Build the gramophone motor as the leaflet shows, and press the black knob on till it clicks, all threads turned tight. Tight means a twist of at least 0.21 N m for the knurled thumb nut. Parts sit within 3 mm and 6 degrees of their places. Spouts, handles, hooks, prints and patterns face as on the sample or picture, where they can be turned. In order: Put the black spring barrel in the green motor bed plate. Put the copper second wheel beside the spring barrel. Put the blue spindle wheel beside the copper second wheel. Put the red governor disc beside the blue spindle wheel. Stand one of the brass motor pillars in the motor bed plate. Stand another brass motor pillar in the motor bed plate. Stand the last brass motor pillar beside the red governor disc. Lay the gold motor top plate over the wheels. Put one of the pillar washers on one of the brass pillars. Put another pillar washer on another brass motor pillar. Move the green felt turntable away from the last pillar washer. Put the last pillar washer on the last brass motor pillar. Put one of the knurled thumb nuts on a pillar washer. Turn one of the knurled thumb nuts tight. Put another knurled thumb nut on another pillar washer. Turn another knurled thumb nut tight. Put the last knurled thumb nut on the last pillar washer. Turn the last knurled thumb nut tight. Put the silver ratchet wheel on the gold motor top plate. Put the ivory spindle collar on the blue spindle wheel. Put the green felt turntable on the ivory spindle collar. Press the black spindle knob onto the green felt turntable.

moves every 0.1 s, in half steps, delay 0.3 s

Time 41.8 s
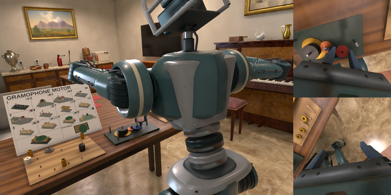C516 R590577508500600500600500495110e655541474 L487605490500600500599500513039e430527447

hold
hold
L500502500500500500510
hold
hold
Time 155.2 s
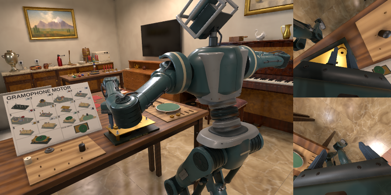C516 R631577568500600500599500487101e697537533 L459597458500600500401500514026e482550387

L500512503
L500512500
L500512500
L500512500
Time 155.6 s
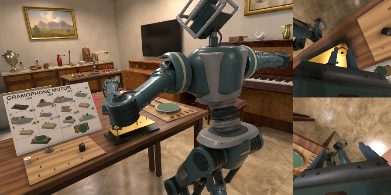C516 R631577568500600500599500487101e697537533 L459599460500600500401500514026e481549388

L500512500
hold
hold
L500500500
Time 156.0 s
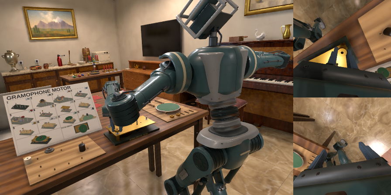C516 R631577568500600500599500487101e697537533 L459602460500600500401500514026e481549388

hold
L500500500500504500504
L500500500500524500500e502504499
L500500500500550500500
L500500500500582500500e499494498
L500500500500606500500
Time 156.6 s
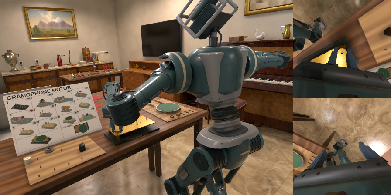C516 R631577568500600500599500487101e697537533 L459602460500600500401500516026e481549388

L500500500500618500500e497488500
L500500500500620500500
L500500500500622500500e497488500
L500500500500622500500
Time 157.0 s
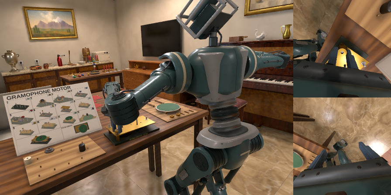C516 R631577568500600500599500487101e697537533 L459602460500600500429500571026e480546387

L500500500500622500500e499490498
L500500500500622500500
L500500500500620500500e499490498
L500500500500622500500
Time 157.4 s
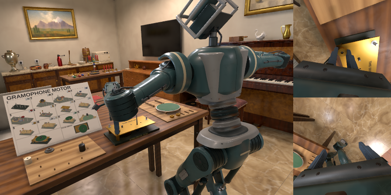C516 R631577568500600500599500487101e697537533 L459602460500600500509500600026e480544387

L500500500500622500500e499490498
L500500500500622500500e497492502
L500500500500622500500
L500500500500620500500e497490502
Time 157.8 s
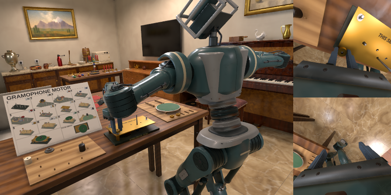C516 R631577568500600500599500487101e697537533 L459602460500600500582500557026e479541387

L500500500500620500500
L500500500500620500500e500494497
L500500500500622500500
L500500500500622500500e498496501
